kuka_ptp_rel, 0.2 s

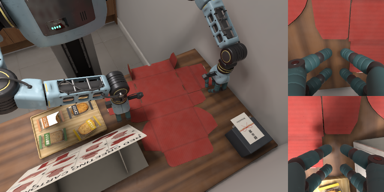R joints 86 8 -108 89 86 -72 94, 412 37 52, 0 0 -100, 98 -21 0, 11, tips 19 -14 131, 19 14 131, -19 14 131, -19 -14 131. L joints 90 63 -113 72 98 -68 -5, 503 463 53, 0 0 -100, -98 21 0, 12, tips 19 14 131, 19 -14 131, -19 -14 131, -19 14 131. Torso joints 690. Base. Camera 732 -71 774, -42 28 -87, 52 86 3

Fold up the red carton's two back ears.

R: PTP_REL {A1 -1.12, A2 -0.45, A3 -0.72, A4 -1.10, A5 -0.79, A6 0.91, A7 -0.28}
R: GRIP(11.6)
L: PTP_REL {A1 -1.53, A2 -0.74, A3 -0.12, A4 -1.22, A5 0.34, A6 1.46, A7 -0.51}
L: GRIP(11.7)
